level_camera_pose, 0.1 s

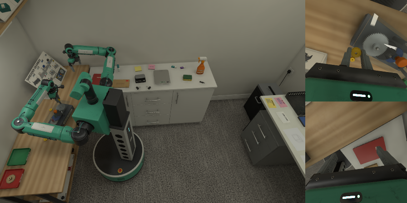R -751 1193 1362, -1 100 0, 28 0 96, 110. L -851 1268 1005, 0 100 0, 16 0 -99, 26. Base. Camera 1406, 0 79 61, 100 0 0
R312798591499600500528500596110 L287817501500600500516500401026 B500500500

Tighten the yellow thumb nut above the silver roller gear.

L287817501500600500466500406000
